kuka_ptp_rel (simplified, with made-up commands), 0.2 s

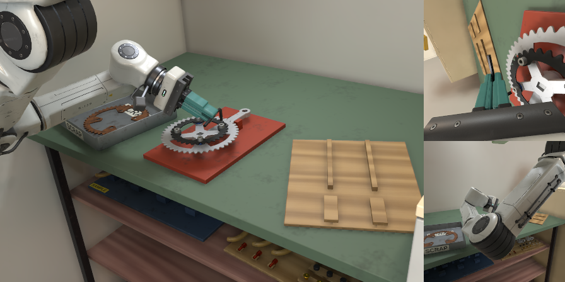R joints -115 52 102 110 -106 -68 -18, 668 113 115, 44 -75 -50, -25 43 -87, 5. Torso joints 524. Base. Camera 131 -680 575, 49 72 -48, 80 -60 -9

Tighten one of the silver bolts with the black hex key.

PTP_REL {A1 -0.14, A2 -0.14, A3 0.19, A4 -0.09, A5 0.12, A6 -0.01, A7 0.19}
GRIP(0.0)
